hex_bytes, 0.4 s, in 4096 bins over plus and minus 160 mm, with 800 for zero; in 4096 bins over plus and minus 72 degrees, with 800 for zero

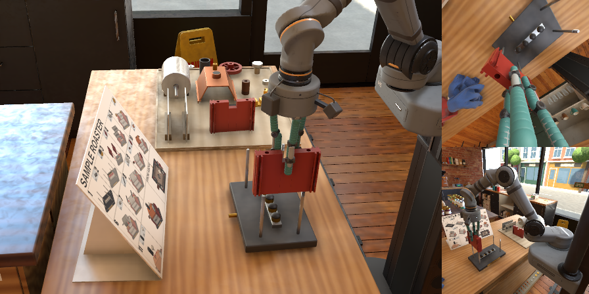R 152 649 946, 0 100 0, -14 0 99, 26. Base. Camera 877, 1 54 84, 100 -2 0

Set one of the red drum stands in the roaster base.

8007F6880800800800DD8800800800
